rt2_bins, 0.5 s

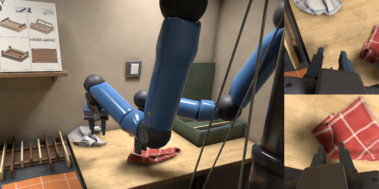R 383 145 62, 3 -3 -100, 51 -86 4, 30. L 477 301 129, 22 -14 -97, -44 -90 3, 36. Base. Camera -424 577 549, 85 -45 -26, -45 -89 5

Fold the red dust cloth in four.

0 128 96 142 135 127 146 165 132 112 123 142 128 65 158 128 128 128
